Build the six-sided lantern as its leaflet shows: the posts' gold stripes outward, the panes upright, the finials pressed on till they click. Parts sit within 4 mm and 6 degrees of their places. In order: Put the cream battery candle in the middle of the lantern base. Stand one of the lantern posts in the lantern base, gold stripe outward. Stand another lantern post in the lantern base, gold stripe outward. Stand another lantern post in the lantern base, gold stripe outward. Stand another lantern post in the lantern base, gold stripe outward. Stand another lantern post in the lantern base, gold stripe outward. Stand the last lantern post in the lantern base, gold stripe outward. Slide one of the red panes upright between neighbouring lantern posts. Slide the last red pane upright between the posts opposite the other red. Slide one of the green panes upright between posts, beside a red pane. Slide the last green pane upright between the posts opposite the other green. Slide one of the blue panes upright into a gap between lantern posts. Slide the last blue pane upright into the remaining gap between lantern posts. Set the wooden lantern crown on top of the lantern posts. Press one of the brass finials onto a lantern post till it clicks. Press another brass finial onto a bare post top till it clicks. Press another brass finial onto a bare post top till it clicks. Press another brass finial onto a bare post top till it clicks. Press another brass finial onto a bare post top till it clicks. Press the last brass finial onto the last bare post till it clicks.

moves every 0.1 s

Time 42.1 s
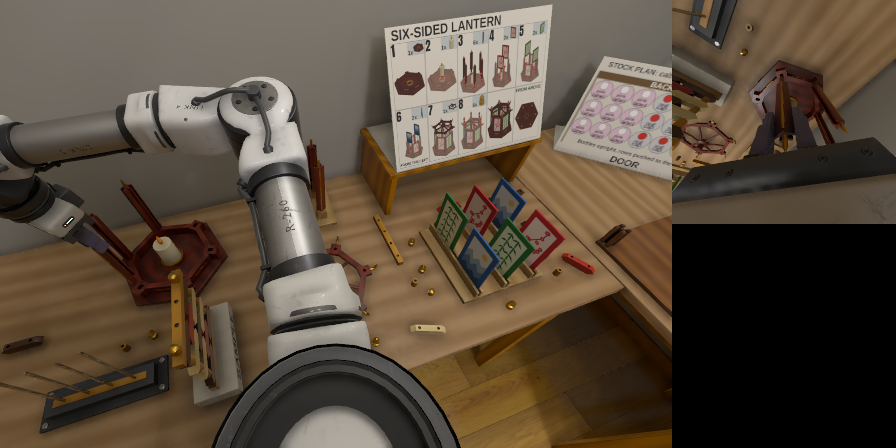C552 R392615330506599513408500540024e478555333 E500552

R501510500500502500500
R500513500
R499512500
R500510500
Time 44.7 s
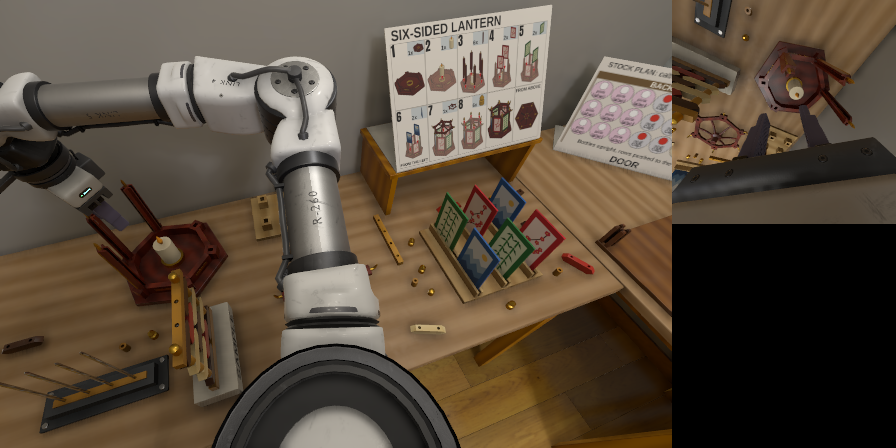C552 R404604339505599512415498553042e491549334 E500552

R550490533498516502500
R551495534498516502500
R551498534498516502500
R551499534498516502500
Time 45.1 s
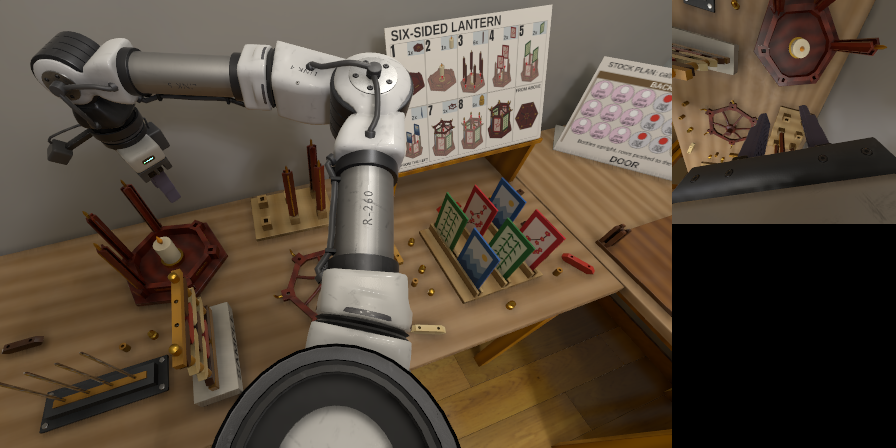C552 R426601353503600508430497571042e513549334 E500552

R552499534498516502500e543507493
R552499534498516502500
R552499534498516501500
R551499535498516501500
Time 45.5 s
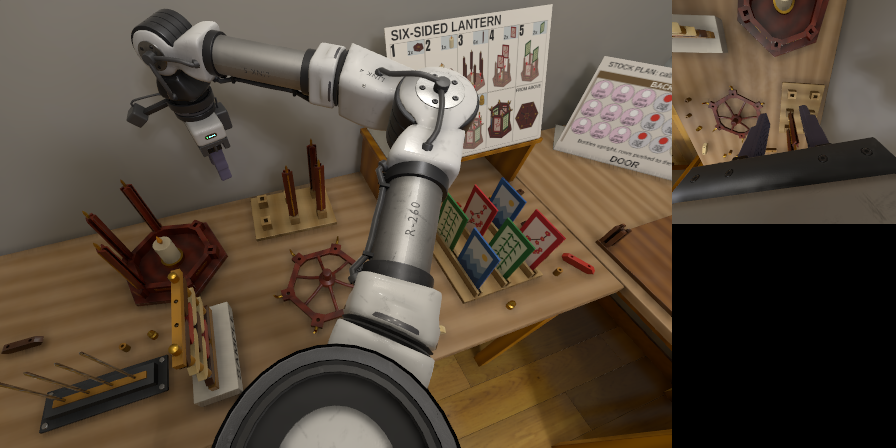C552 R448600367502600504449497586042e530551330 E500552

R550502533498516501500
R548506531498515501500
R541511527499513501500
R531516521499510500500
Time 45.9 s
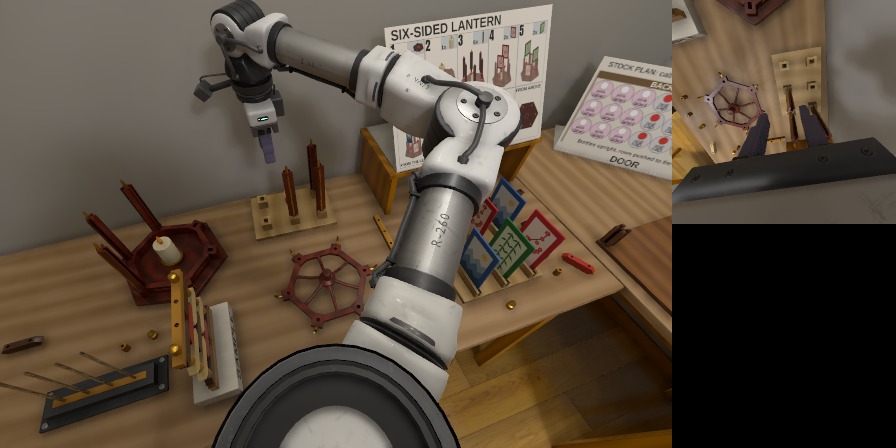C552 R468603379500600501469499595042e540554326 E500552

R520518513499506500500
R509516506500503500500
R503511502
R501505500
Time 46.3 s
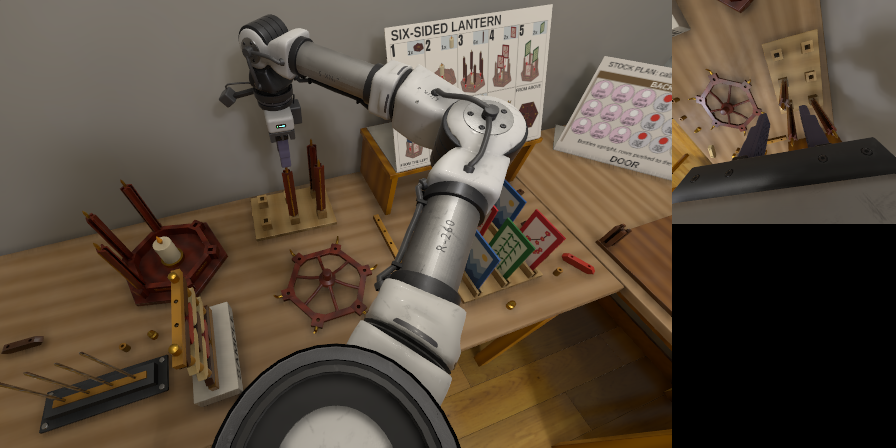C552 R473609383500600500474500597042e542557326 E500552

R500501500
hold
hold
R500508500
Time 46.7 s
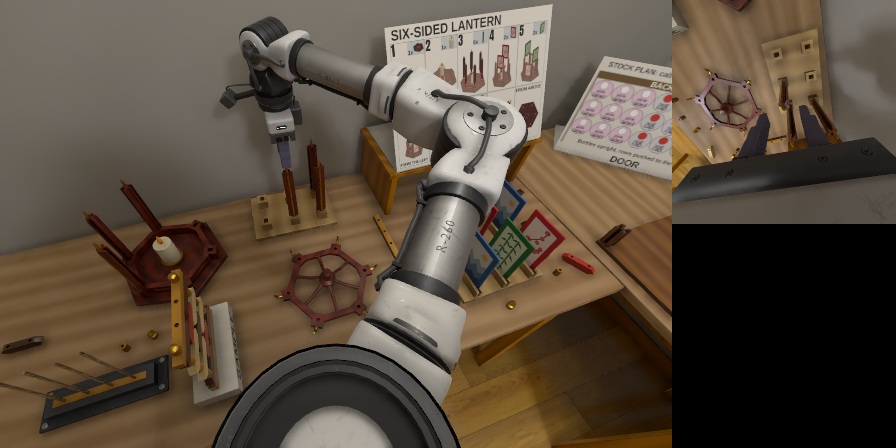C552 R473610383500600501474499597042e542557326 E500552

R499517500
R499525500
R500529500
R501529500
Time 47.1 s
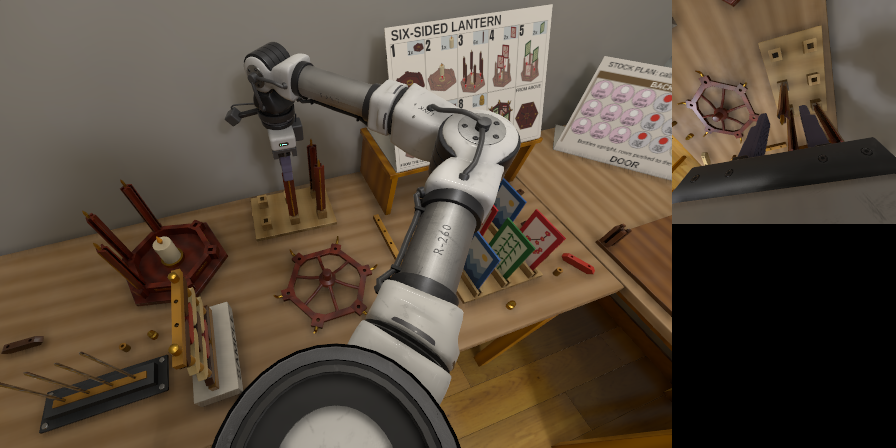C552 R473620383500600501474500597042e543562326 E500552

R500526500
R500520500
R500514500
R500507500
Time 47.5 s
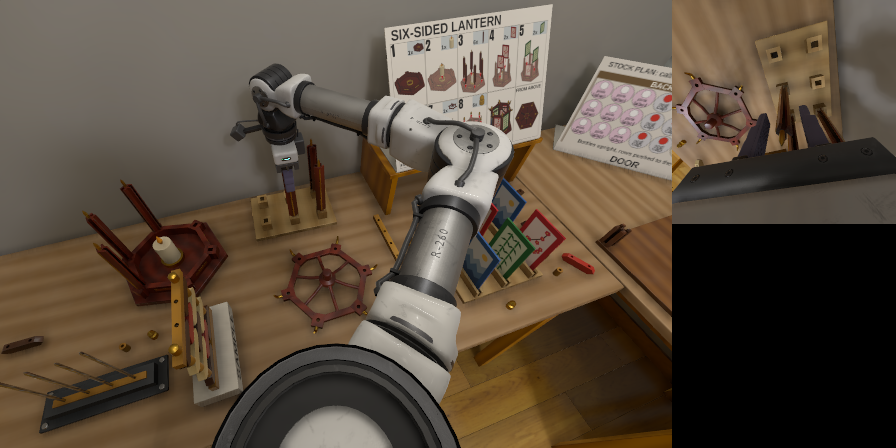C552 R473628383500600500474500597042e543566326 E500552

hold
R500500500
hold
R500500500500500500460
R500500500500500500460
R500500500500500500460
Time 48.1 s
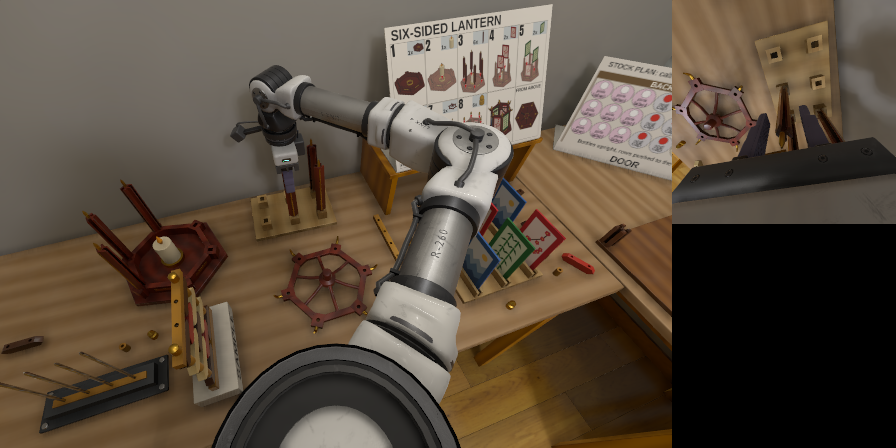C552 R473628383500600501474500597038e543566326 E500552

R500500500500500500461
hold
hold
R500498500
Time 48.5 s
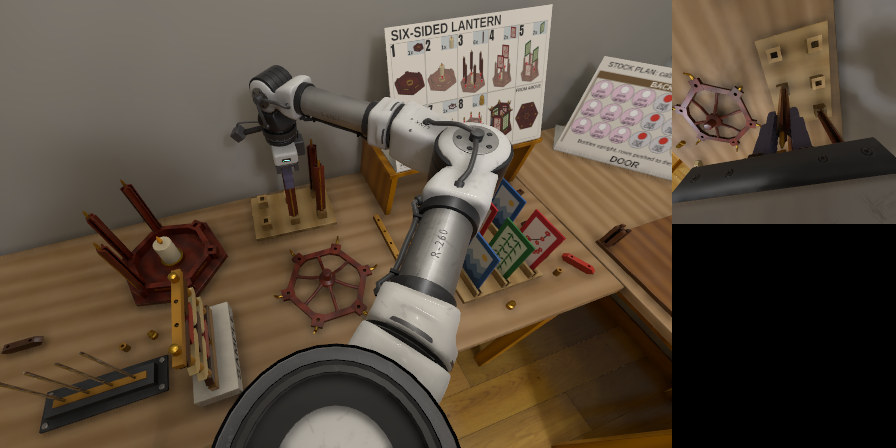C552 R473628383500600501474500597017e543566326 E500552

R500489500
R500478500
R499470500500499500500
R496466497500496500500
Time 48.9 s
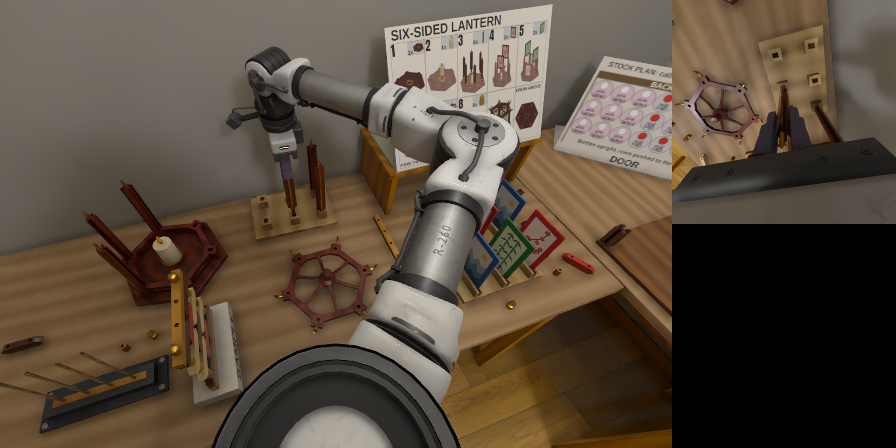C552 R473619383500600501473499596017e543562326 E500552

R481467489500484500500
R465471479499471500500
R453479472500461500500
R448487469500457500500
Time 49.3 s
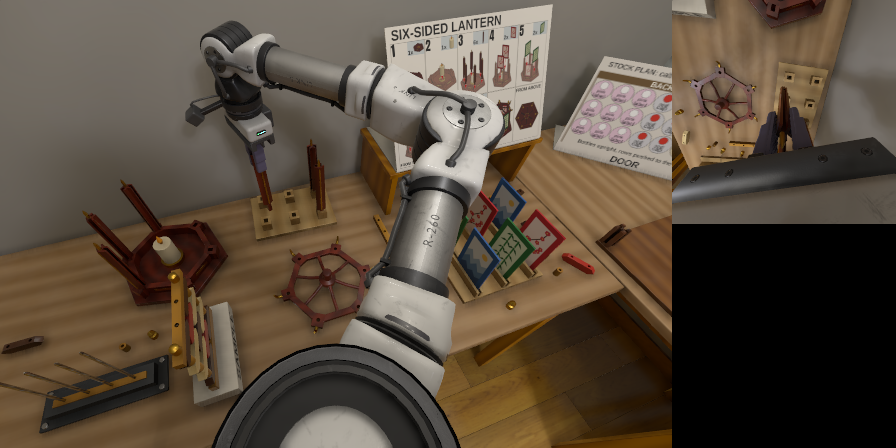C552 R458608374500600501434499575017e537557328 E500552

R447493467500455500500
R447496468500455500500
R448501469500457500500
R452505471499460500500
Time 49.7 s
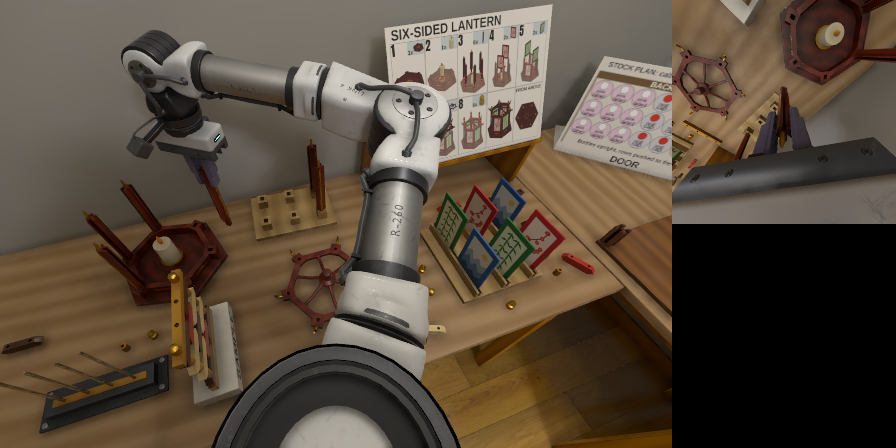C552 R435607361500600501402500521017e523557333 E500552

R460511475499467500500
R470516481500475500500
R483517489500485500500
R493515496500493501500
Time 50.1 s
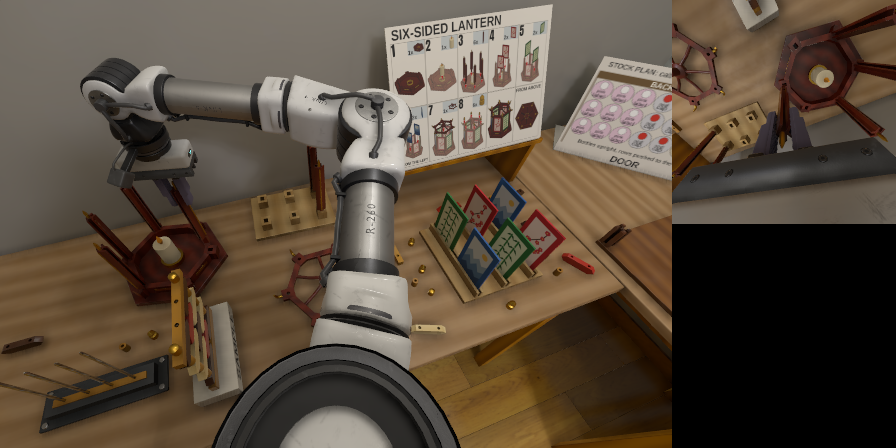C552 R425613354501600500401501489017e512560336 E500552

R498509499
hold
R500500500
hold
R500501500
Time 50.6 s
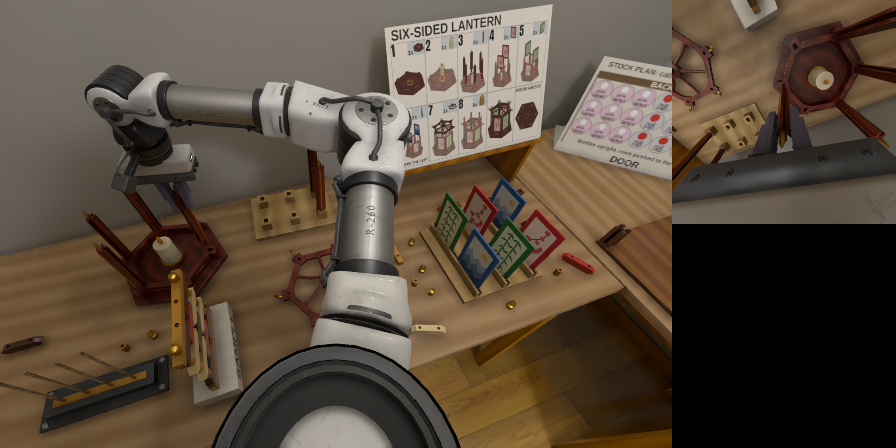C552 R424615354500600501401500489017e512562336 E500552

R500505500
R500510500
R500512501
R500512501
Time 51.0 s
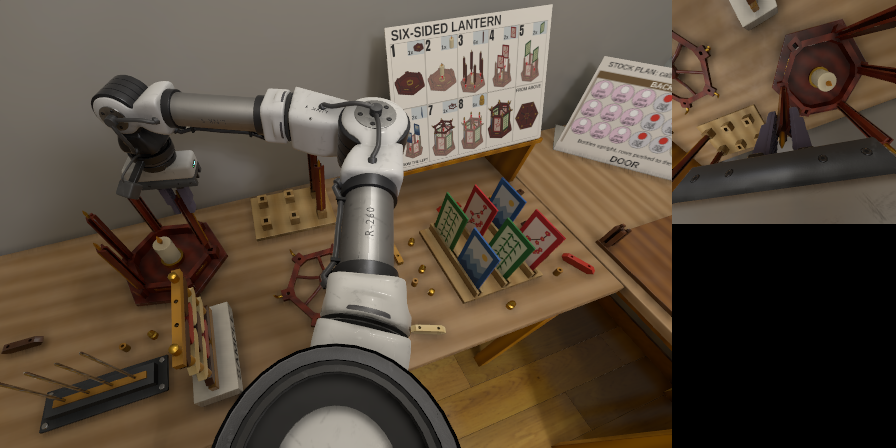C552 R424619354500600500401500489017e513563336 E500552

R500510500
R500508500
R500509500
R500511500
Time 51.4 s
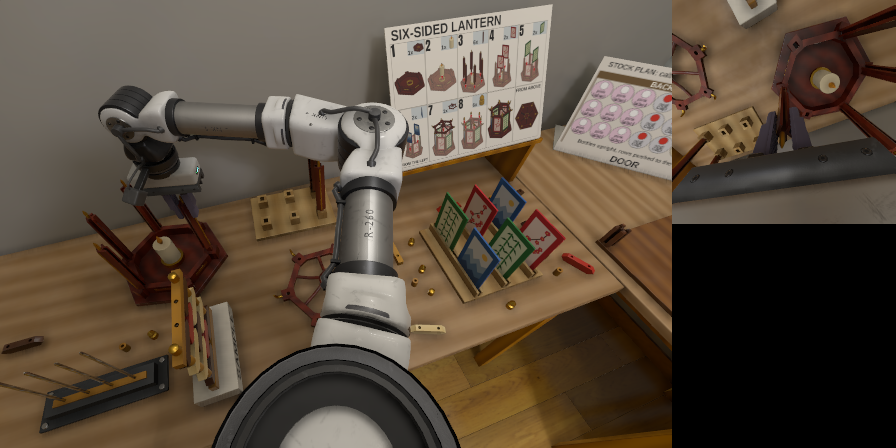C552 R424623354500600500401500489017e513565337 E500552

R500513500
R500512500
R500508500
hold
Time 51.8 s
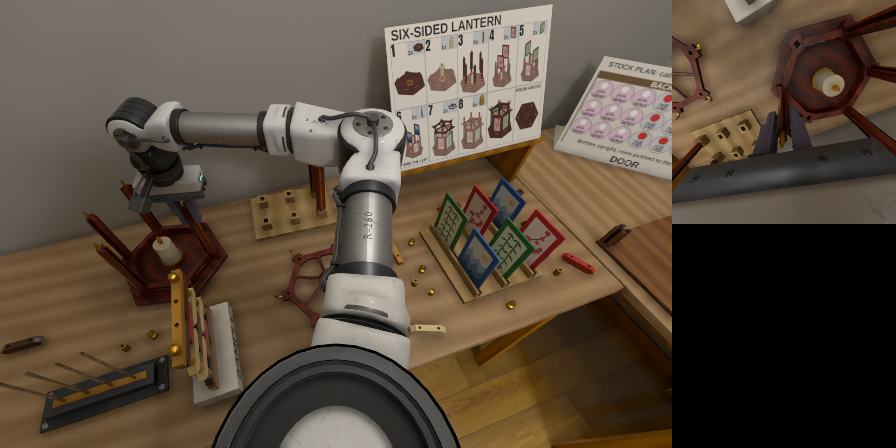C552 R424627354500600500401500489017e513568337 E500552

R500501500
hold
R500501500500499500532
hold
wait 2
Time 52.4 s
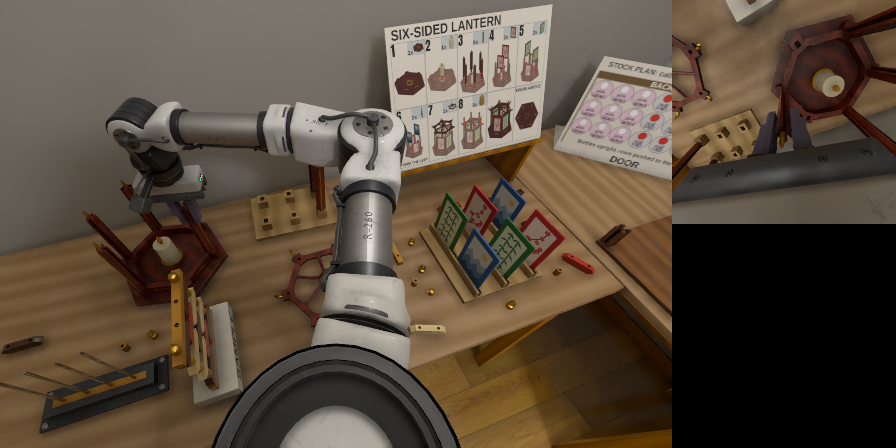C552 R424627354500600501401500488025e513568337 E500552

hold
hold
R500498500e501503500
R500490500
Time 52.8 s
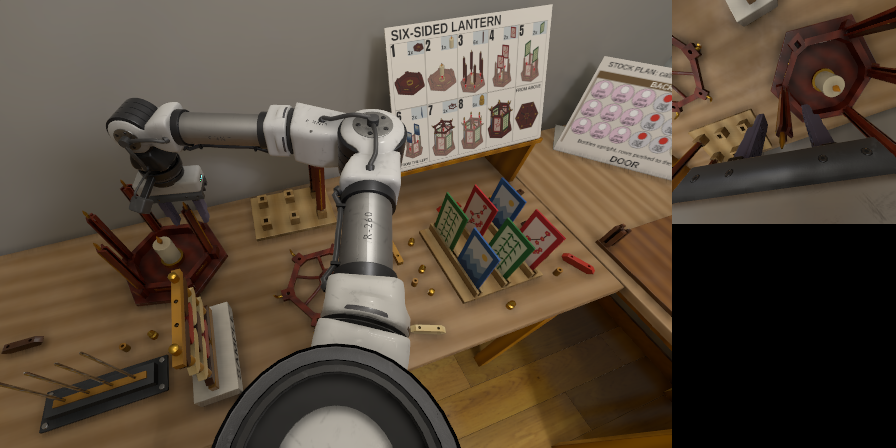C552 R424627354500600501401500488049e513568337 E500552

R501479501
R504463504
R509454508
R520454518500499500500
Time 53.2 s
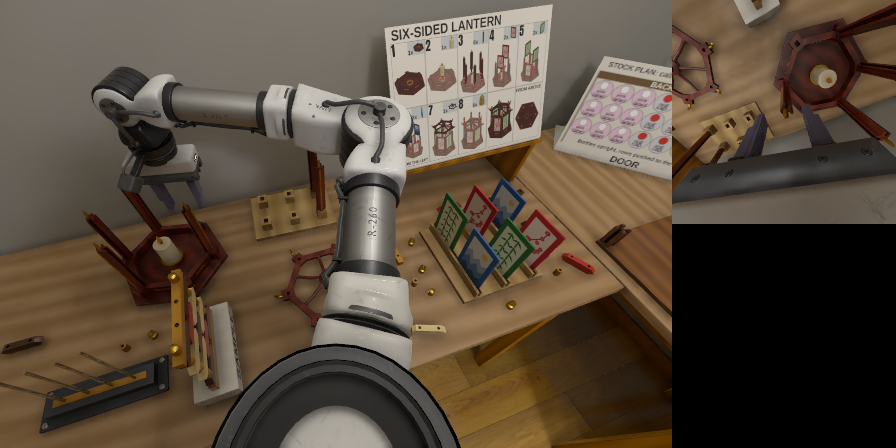C552 R426613356500600501401500488049e514562336 E500552

R531461527500498500500
R540473534500497500500
R544484537500497499500
R546492539500497499500
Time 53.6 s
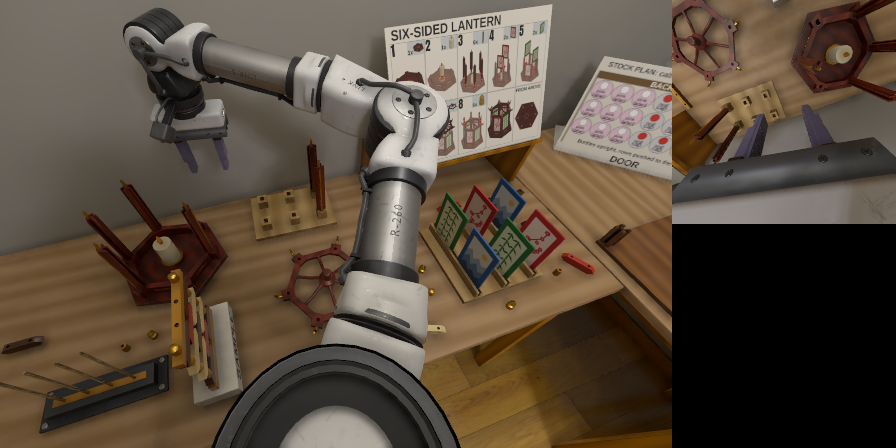C552 R442601369500600501401500484049e523557333 E500552

R546497540500497500500
R547499540500497500500
R547500540500497500500
R547501540500497499500
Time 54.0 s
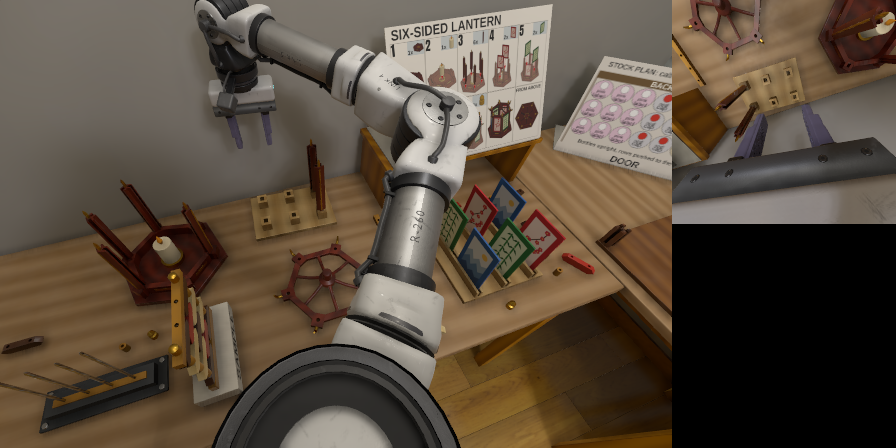C552 R461600385500600500402500480049e531557331 E500552

R546503539500497499500
R544506537501497500500
R539509534501498500500
R531514527501498499500
